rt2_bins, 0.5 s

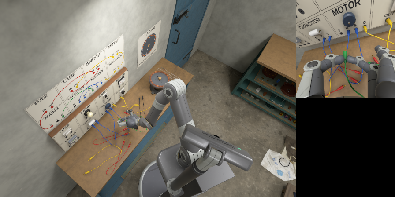R 535 288 987, 59 57 -58, 43 -82 -38, 4, tips 0 -15 159, 30 95 176, 0 12 162, -30 95 176. Base. Camera -119 443 2381, 47 -26 -85, -38 -92 7

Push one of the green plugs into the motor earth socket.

0 153 168 99 177 132 124 255 128 129 127 128 128 128 128 127 127 128 128 128 128 128 128
